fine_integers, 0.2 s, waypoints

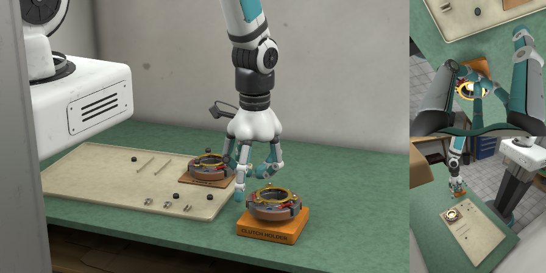R 550 -97 89, 0 1 -100, 48 -88 0, 8, tips 0 -12 132, 94 -31 143, 7 10 132, -7 10 133, -93 -30 143. Base. Camera -559 -677 667, 79 49 -37, 52 -85 -2
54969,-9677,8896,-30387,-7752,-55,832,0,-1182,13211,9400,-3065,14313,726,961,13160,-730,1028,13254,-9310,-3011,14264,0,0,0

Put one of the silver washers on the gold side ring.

55713,-12063,9086,-30429,-7771,-29,0,0,-917,13013,9453,-3059,14258,644,897,13095,-511,686,12993,-9317,-3015,14257,3,1,-1
